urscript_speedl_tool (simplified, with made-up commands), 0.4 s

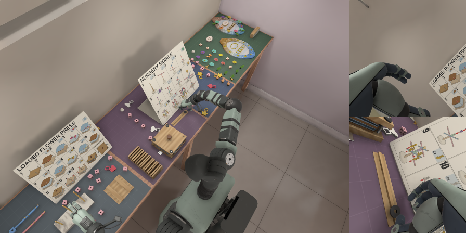R 130 1378 928, 0 100 0, -99 0 12, 20, tips 14 17 91, 14 61 92, 6 36 62, -8 34 55. L -345 1021 188, -57 71 42, 57 71 -41, 63, tips 12 -1 105, 20 -77 105, 5 -77 106, -8 -34 55. Base. Camera 1407, 4 84 54, 100 -4 0

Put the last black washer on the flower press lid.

right: speedl(in_tool([0.002, -0.003, 0.044, 0.00, 0.02, 0.00]), a=5)
right: rq_move(192)
right: set_thumb([0.000, 0.000, 0.000])
right: set_index([0.000, 0.000, 0.000])
right: set_middle([0.000, 0.000, 0.000])
right: set_ring([0.000, 0.000, 0.000])
left: speedl(in_tool([0.000, 0.000, 0.000, 0.00, 0.00, 0.00]), a=5)
left: rq_move(55)
left: set_thumb([0.000, 0.000, 0.000])
left: set_index([0.000, 0.000, 0.000])
left: set_middle([0.000, 0.000, 0.000])
left: set_ring([0.000, 0.000, 0.000])
set_base([0.000, 0.000, 0.000])
